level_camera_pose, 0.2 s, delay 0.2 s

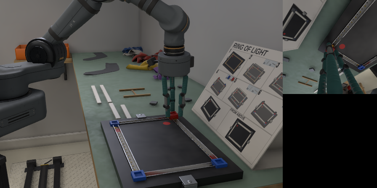R 110 332 870, 4 99 10, 5 10 -99, 32. Base. Camera 381, 0 30 95, 100 0 0
R527583467504599510505510401032 B500500500

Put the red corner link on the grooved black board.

R527584467503600506505506400024
